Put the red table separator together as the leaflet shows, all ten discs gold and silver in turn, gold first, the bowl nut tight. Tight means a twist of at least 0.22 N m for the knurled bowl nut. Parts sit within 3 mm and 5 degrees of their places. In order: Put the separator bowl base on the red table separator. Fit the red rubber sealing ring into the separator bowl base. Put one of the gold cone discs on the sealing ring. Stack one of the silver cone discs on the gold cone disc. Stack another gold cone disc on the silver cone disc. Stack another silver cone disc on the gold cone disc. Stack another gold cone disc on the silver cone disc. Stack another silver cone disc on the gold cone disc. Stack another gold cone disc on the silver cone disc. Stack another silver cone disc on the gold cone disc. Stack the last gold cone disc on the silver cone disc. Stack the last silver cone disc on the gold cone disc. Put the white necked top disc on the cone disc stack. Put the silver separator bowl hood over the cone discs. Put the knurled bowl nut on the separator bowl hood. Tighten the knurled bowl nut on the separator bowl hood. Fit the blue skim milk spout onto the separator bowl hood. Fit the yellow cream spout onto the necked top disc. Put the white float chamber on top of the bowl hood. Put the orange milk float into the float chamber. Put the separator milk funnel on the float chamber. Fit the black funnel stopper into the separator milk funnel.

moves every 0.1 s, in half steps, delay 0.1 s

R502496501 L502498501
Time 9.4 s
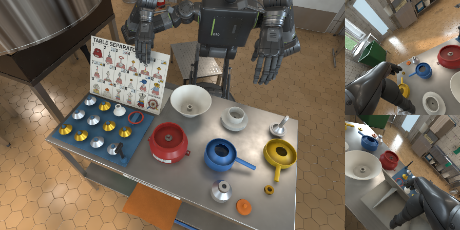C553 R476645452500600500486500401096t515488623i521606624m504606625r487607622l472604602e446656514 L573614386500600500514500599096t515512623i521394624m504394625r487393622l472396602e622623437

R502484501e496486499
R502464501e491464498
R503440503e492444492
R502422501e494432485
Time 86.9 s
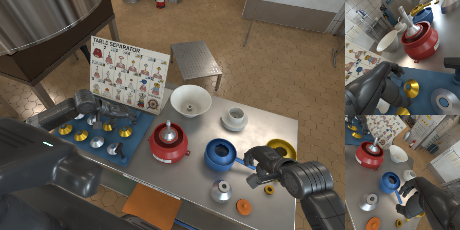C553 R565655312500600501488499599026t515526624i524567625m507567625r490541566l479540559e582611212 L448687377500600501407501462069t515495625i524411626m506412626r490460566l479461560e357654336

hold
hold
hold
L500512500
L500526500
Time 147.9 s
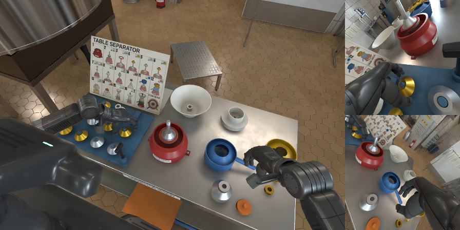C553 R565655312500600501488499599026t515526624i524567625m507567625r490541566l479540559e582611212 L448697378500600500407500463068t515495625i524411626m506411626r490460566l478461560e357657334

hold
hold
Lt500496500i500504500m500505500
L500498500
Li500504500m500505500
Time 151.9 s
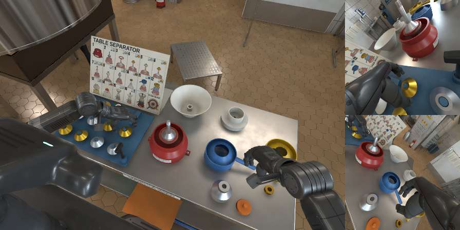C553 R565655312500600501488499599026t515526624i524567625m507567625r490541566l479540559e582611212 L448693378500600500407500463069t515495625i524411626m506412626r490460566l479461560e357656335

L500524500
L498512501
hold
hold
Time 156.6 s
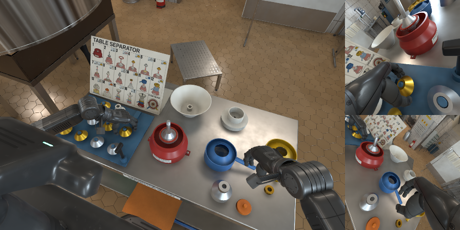C553 R565655312500600501488499599026t515526624i524567625m507567625r490541566l479540559e582611212 L448697378500600500407500463062t515492625i524415625m506415626r490460566l479461559e357658334

Lt500496500
Lt500498500m500502499r500500499l500500499
Lt500498500i500502500r500499498l500500498
Lt500499500i500501500m500501500r500500501l501500500
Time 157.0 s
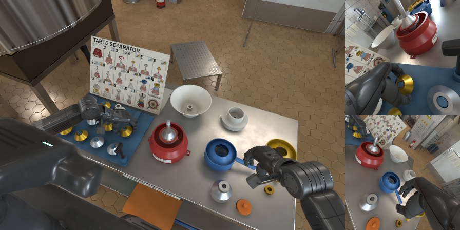C553 R565655312500600501488499599026t515526624i524567625m507567625r490541566l479540559e582611212 L448697378500600500407500463055t515489625i524418625m506419625r490460566l479461559e357658334

Lm500499501r500500501
Lm500499500l500500501
Ll500500501
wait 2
Lt500506500i500494500m500494500
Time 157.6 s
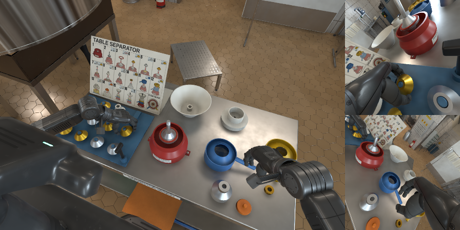C553 R565655312500600501488499599026t515526624i524567625m507567625r490541566l479540559e582611212 L448697378500600500407500463054t515488625i523419625m506419625r490460566l479461560e357658334

Lt500507500i500492500m500493500
hold
hold
hold
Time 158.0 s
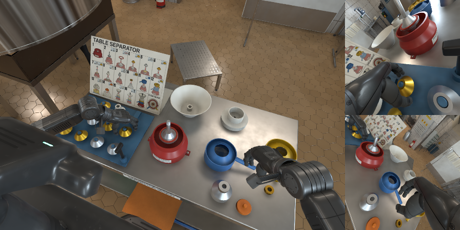C553 R565655312500600501488499599026t515526624i524567625m507567625r490541566l479540559e582611212 L448697378500600500407500463068t515495625i524411625m506412625r490460566l479461560e357658334

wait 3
L498476501
L498456501
L500450500
L499458498
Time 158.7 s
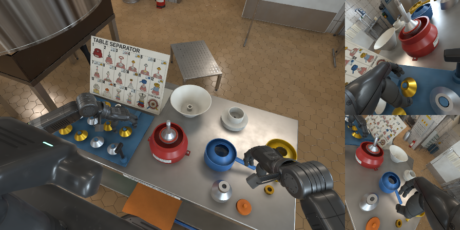C553 R565655312500600501488499599026t515526624i524567625m507567625r490541566l479540559e582611212 L448691378500600500407500463068t515495625i524411625m506412625r490460566l479461560e357656335

L498474501
L498490501
hold
hold
L500512500
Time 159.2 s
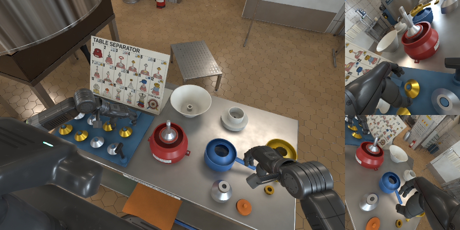C553 R565655312500600501488499599026t515526624i524567625m507567625r490541566l479540559e582611212 L448687378500600500407500463068t515495625i524411625m506412625r490460566l479461560e357655337

L500526500
L499536498
L497536499
L498532501
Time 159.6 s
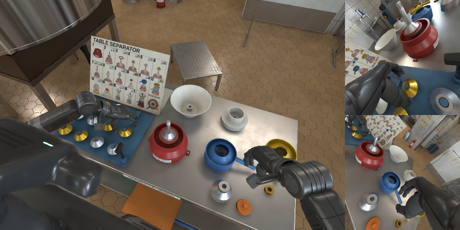C553 R565655312500600501488499599026t515526624i524567625m507567625r490541566l479540559e582611212 L448691378500600500407500463068t515495625i524411625m506412625r490460566l479461560e357656335

L500524500
L500514500
hold
hold
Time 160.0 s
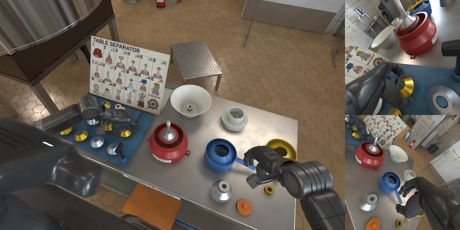C553 R565655312500600501488499599026t515526624i524567625m507567625r490541566l479540559e582611212 L448697377500600500407500463068t515495625i524411625m506412625r490460566l479461560e357658334

hold
Lt500496500i500505500m500505500
hold
Lt500496500i500505500m500505500
Lt500496500i500504500m500503500
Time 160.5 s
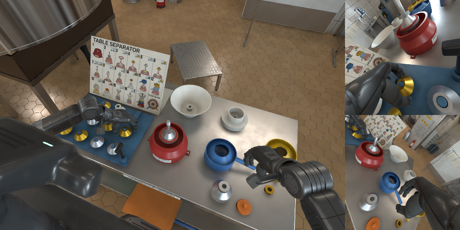C553 R565655312500600501488499599026t515526624i524567625m507567625r490541566l479540559e582611212 L448697377500600500407500463061t515492625i523416625m506416625r490460566l479461560e357658334

Lt500501500i501500500m500500501
Lt500498500i500501500m500501500r500500499l500500499
Lt500498500i500501500m500502500r500500498l500500498
Lt500501500i499500500m500501500r500500501l501500500
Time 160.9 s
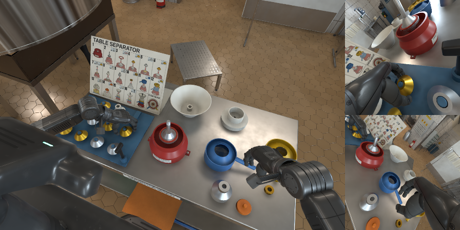C553 R565655312500600501488499599026t515526624i524567625m507567625r490541566l479540559e582611212 L448697377500600500407500463057t515490625i524418625m506418625r490460565l479461559e357658334

Lt500498500i500502500m500502500r499500500l501500500
Li500501500m501500500r500500501l500500501
Lt500497500m500501500
Lt500499500m500499500
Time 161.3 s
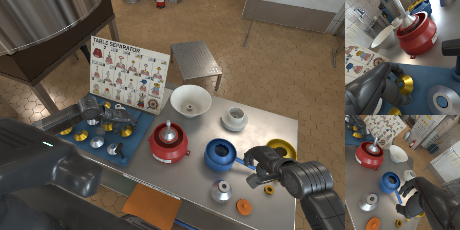C553 R565655312500600501488499599026t515526624i524567625m507567625r490541566l479540559e582611212 L448697378500600500407500463054t515488625i524419625m507419625r490460566l479461559e357658334

hold
hold
Lt500505500i500494500m500494500
Lt500507500i500492500m500493500
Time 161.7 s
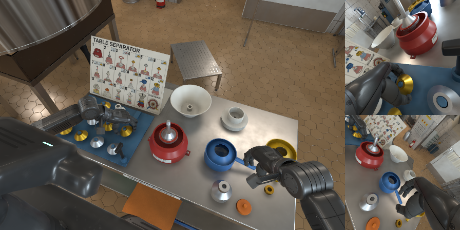C553 R565655312500600501488499599026t515526624i524567625m507567625r490541566l479540559e582611212 L448697378500600500407500463054t515488625i524419625m506418625r490460566l479461559e357658334

Lm500494500
hold
hold
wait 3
L498478501
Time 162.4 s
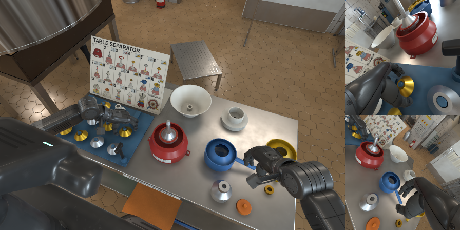C553 R565655312500600501488499599026t515526624i524567625m507567625r490541566l479540559e582611212 L448697378500600500407500463068t515495625i524411625m506411625r490460566l479461559e357658334

L498456501
L498450501
L499458498
L500474500
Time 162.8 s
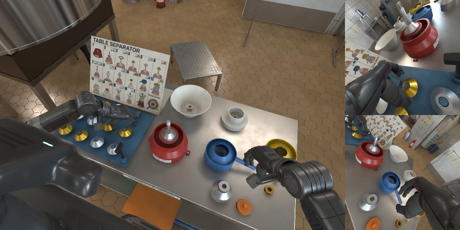C553 R565655312500600501488499599026t515526624i524567625m507567625r490541566l479540559e582611212 L448689378500600500407500463068t515495625i524411625m506411625r490460566l479461559e357656336

hold
hold
hold
hold
L498512501
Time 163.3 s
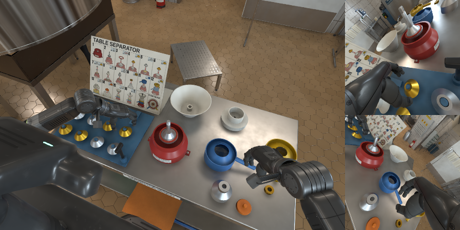C553 R565655312500600501488499599026t515526624i524567625m507567625r490541566l479540559e582611212 L448687378500600500407500463068t515495625i524411625m506411625r490460566l479461559e357655337

L498526501
L497534499
L497536499
L500532500
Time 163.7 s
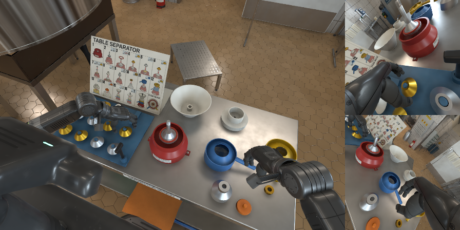C553 R565655312500600501488499599026t515526624i524567625m507567625r490541566l479540559e582611212 L448693378500600500407500463068t515495625i524411625m506411625r490460566l479461559e357656335

L500524500
L500512500
hold
hold
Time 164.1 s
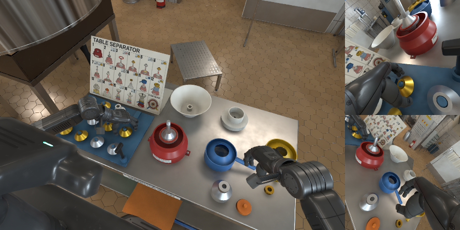C553 R565655312500600501488499599026t515526624i524567625m507567625r490541566l479540559e582611212 L448697378500600500407500463068t515495625i524411625m506411625r490460566l479461559e357658334

Lt500498500i500502500m500503500
L498500501t500496500i500505500m500505500
Lm500505500
Lt500496500i500505500m500505500
L500498500t500496500m500503500
Lt500501500i501500500m500501500
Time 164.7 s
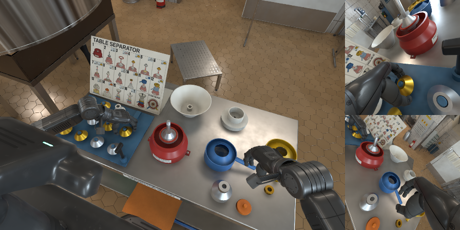C553 R565655312500600501488499599026t515526624i524567625m507567625r490541566l479540559e582611212 L448697378500600500407500463059t515491625i524417625m506417625r490460566l479461559e357658334

Lt500498500i500501500m500502500r500500499l500500499
Li500502500r500500498l500500498
Lt499500500i500501500m500501500r500500501l500500501
Lt500499500m500499500r500500501l500500501
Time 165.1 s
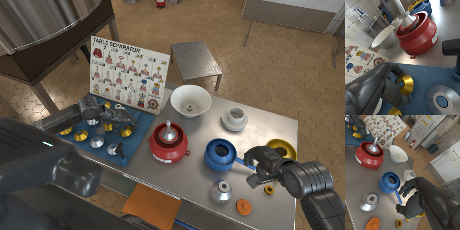C553 R565655312500600501488499599026t515526624i524567625m507567625r490541566l479540559e582611212 L448697378500600500407500463054t515489625i524419625m506420625r490460565l478461558e357658334

Lt500499500
hold
hold
hold
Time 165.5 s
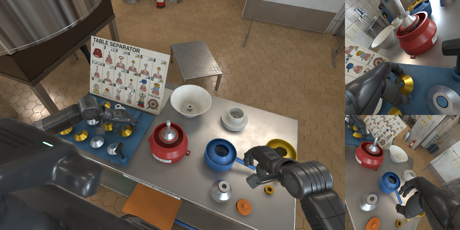C553 R565655312500600501488499599026t515526624i524567625m507567625r490541566l479540559e582611212 L448697378500600500407500463055t515488625i524419625m506419625r490460566l478461559e357658334

Lt500505500i500494500m500494500
Lt500507500i500492500m500492500
Lm500494500
hold
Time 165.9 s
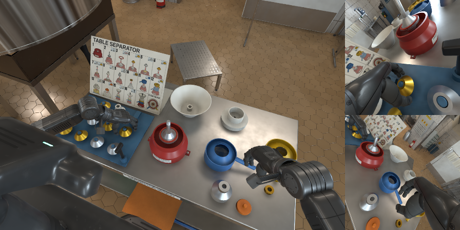C553 R565655312500600501488499599026t515526624i524567625m507567625r490541566l479540559e582611212 L448697378500600500407500463066t515494625i524412626m506412625r490460566l478461559e357658334

hold
hold
L498478501
L498458501
L498450501
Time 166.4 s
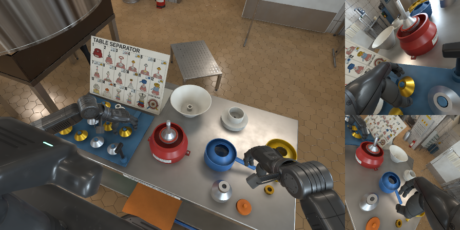C553 R565655312500600501488499599026t515526624i524567625m507567625r490541566l479540559e582611212 L448694378500600500407500463069t515495625i524411625m506411625r490460566l478461559e357657334

L499458498
L500472500
L498490501
hold
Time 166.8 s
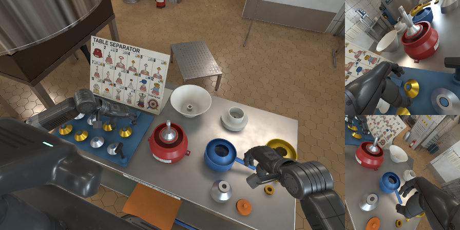C553 R565655312500600501488499599026t515526624i524567625m507567625r490541566l479540559e582611212 L448687378500600500407500462069t515495625i524411625m506411625r490460566l478461559e357655336

hold
L500512500
L500526500
L499534498
L497536499
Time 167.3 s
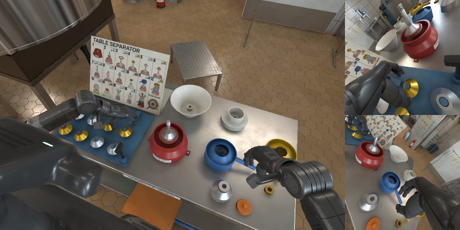C553 R565655312500600501488499599026t515526624i524567625m507567625r490541566l479540559e582611212 L448690378500600500407500463069t515495625i524411625m506411625r490460566l478461559e357655336

L500532500
L500524500
L500514500
hold
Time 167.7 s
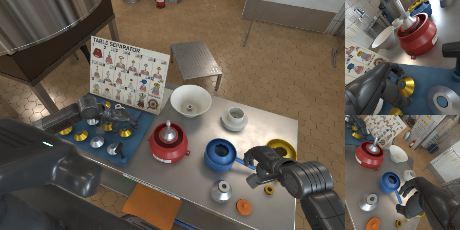C553 R565655312500600501488499599026t515526624i524567625m507567625r490541566l479540559e582611212 L448697377500600500407500463069t515495625i524411625m506411625r490460566l478461559e357658334

hold
hold
Lt500496500i500505500m500505500
L498496501
Lt500496500i500505500m500505500
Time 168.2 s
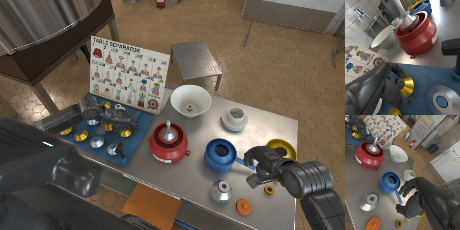C553 R565655312500600501488499599026t515526624i524567625m507567625r490541566l479540559e582611212 L448697377500600500407500463064t515493625i524414625m506414625r490460566l478461559e357658334

Lt500496500i500504500m500504500
hold
Lt500501500i499500500m500501500
Lt500498500i500502500m500502500r500500499l501500499
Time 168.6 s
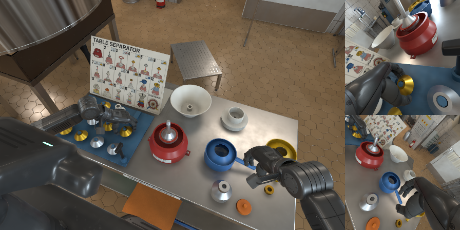C553 R565655312500600501488499599026t515526624i524567625m507567625r490541566l479540559e582611212 L448697378500600500407500463056t515490625i524418626m506419626r490460566l478461559e357658334

Lr500500498l501500498
Ll500499498
Lt500497500r500499498
Li500502500m500502500
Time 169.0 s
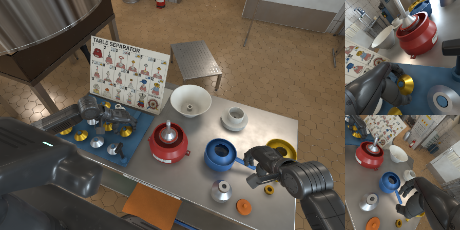C553 R565655312500600501488499599026t515526624i524567625m507567625r490541566l479540559e582611212 L448697378500600500407500463054t515489625i524420626m506420626r490460564l479460557e357658334

Li499500500m500499500
hold
Li500499500
Lr500500501
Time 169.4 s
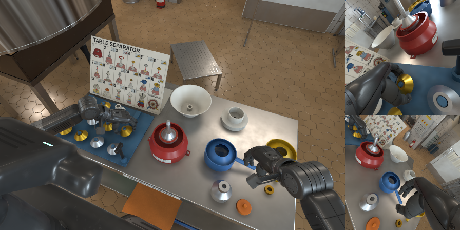C553 R565655312500600501488499599026t515526624i524567625m507567625r490541566l479540559e582611212 L448697378500600500407500463052t515487625i523420626m506420626r490459563l478460557e357658334

Lt500501500i500499500m500499500r500500502l500500502
Lt500506500i500494500m500495500
Lt500509500i500492500m500492500r500500502
Lr500501501l501501501
hold
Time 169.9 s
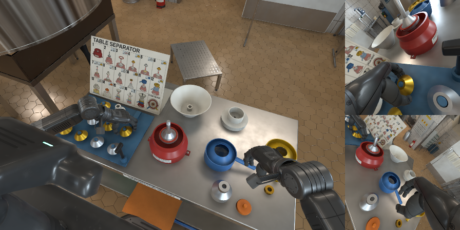C553 R565655312500600501488499599026t515526624i524567625m507567625r490541566l479540559e582611212 L448697378500600500407500463059t515490625i523416626m506416626r490459565l478460559e357658334

hold
hold
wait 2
L500478500
L500458500
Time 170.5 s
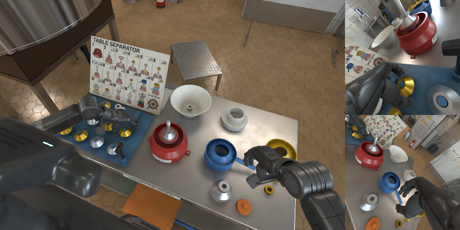C553 R565655312500600501488499599026t515526624i524567625m507567625r490541566l479540559e582611212 L448697377500600500407500463069t515495625i524412626m506411626r491460566l479461560e357658334

L498450501
L497460499
L498474501
hold
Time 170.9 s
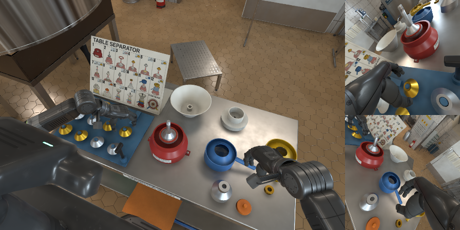C553 R565655312500600501488499599026t515526624i524567625m507567625r490541566l479540559e582611212 L448688378500600500407500462069t515496625i524412626m506411626r491460566l479461560e357655336

L500498500
hold
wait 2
L500512500
L500524500
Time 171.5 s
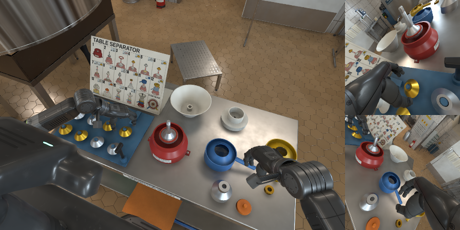C553 R565655312500600501488499599026t515526624i524567625m507567625r490541566l479540559e582611212 L448687378500600500407500463069t515496625i524412626m506411626r491460566l479461560e357655336

L497534499
L497536499
L500532500
L500524500
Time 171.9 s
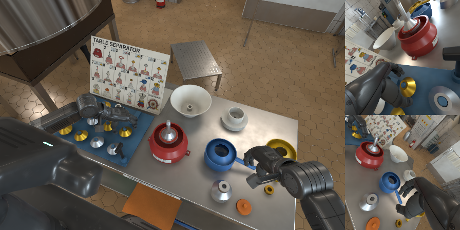C553 R565655312500600501488499599026t515526624i524567625m507567625r490541566l479540559e582611212 L448694377500600500407500463069t515496625i524412626m506411626r491460566l479461560e357657335

hold
L498502501
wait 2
Lt500496500i500504500m500505500
L500500500
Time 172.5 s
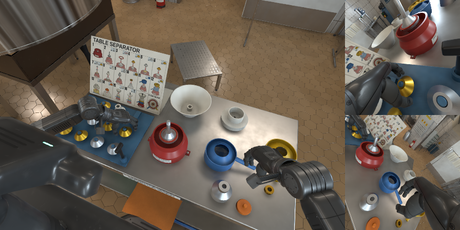C553 R565655312500600501488499599026t515526624i524567625m507567625r490541566l479540559e582611212 L448697377500600500407500463069t515496625i524412626m506411626r491460566l479461560e357658334

Lt500496500i500504500m500505500
Lt500497500i500504500m500503500
L498500501t500497500
Lt500497500
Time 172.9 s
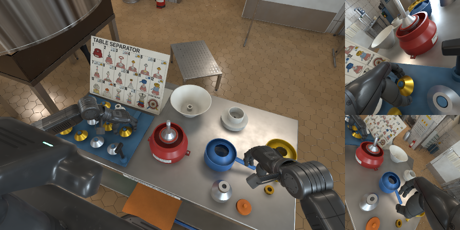C553 R565655312500600501488499599026t515526624i524567625m507567625r490541566l479540559e582611212 L448697377500600500407500463059t515491625i524417626m506417626r491460566l479461560e357658334

Lt500499500m500502500
Lt500498500i500501500r500500498l500500498
Lm500500499r499500500l500499500
Lt500497500i500502500m500501500
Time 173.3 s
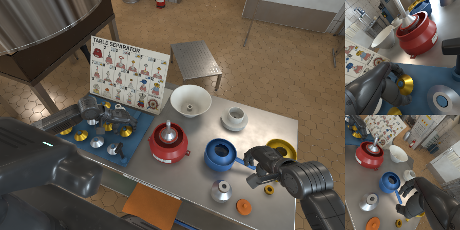C553 R565655312500600501488499599026t515526624i524567625m507567625r490541566l479540559e582611212 L448697378500600500407500463055t516489625i524419626m506419626r491460565l479461559e357658334

Lt499499500i500499500m500499500r500500501l500500501
Li500499500
hold
hold
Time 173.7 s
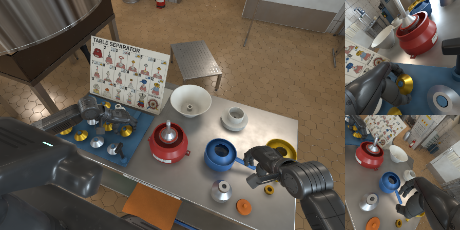C553 R565655312500600501488499599026t515526624i524567625m507567625r490541566l479540559e582611212 L448697378500600500407500463054t515488625i524419626m506419625r490460566l479461560e357658334

Lt500501500i500499500m500499500
Lt500507500i500493500m500493500
Lt500508500i500493500m500493500
hold
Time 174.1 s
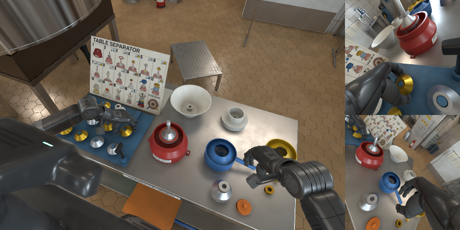C553 R565655312500600501488499599026t515526624i524567625m507567625r490541566l479540559e582611212 L448697378500600500407500463058t515490625i524416626m506416625r490460566l479461560e357658334

hold
hold
hold
L500478500
L499456498
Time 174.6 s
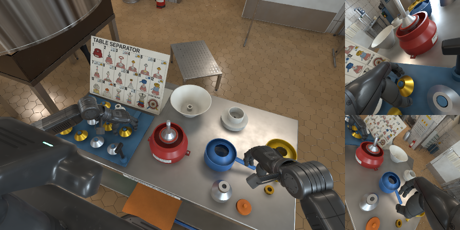C553 R565655312500600501488499599026t515526624i524567625m507567625r490541566l479540559e582611212 L448697378500600500407500463069t515496625i524412626m506412625r490460566l479461560e357658334

L498448501
L497456499
L500474500
L500492500
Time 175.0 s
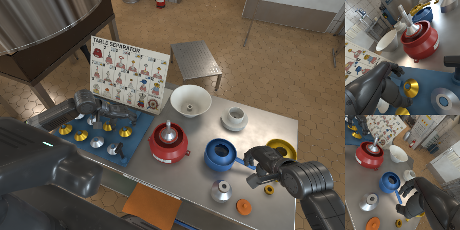C553 R565655312500600501488499599026t515526624i524567625m507567625r490541566l479540559e582611212 L448687377500600500407500462069t515496625i524412626m506411625r490460566l479461560e357655336

hold
hold
L498510501
L498524501
L500534500499502498500
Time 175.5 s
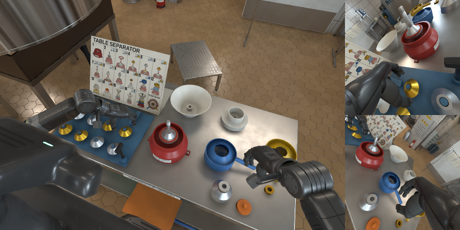C553 R565655312500600501488499599026t515526624i524567625m507567625r490541566l479540559e582611212 L448688378500600500407500462069t515496625i524412626m506411625r490460566l479461560e357655336

L500536500
L500532500
L498524501
L498514501
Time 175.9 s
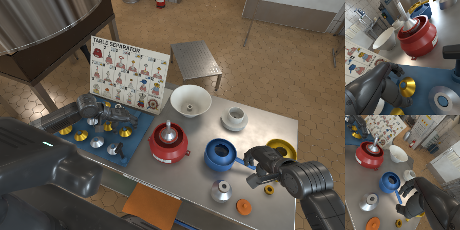C553 R565655312500600501488499599026t515526624i524567625m507567625r490541566l479540559e582611212 L448695378501600500407500463069t515496625i524412626m506411625r490460566l479461560e357657334

hold
hold
hold
Lt500497500i500504500m500505500
L500496500
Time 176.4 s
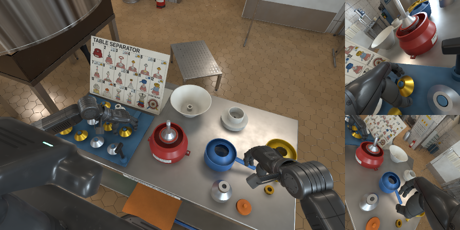C553 R565655312500600501488499599026t515526624i524567625m507567625r490541566l479540559e582611212 L448697378501600500407500463069t515496625i524412626m506411625r490460566l479461560e357658334

Lt500496500i500504500m500505500
Lt500497500i500504500m500503500
Lt500497500
Lt500497500
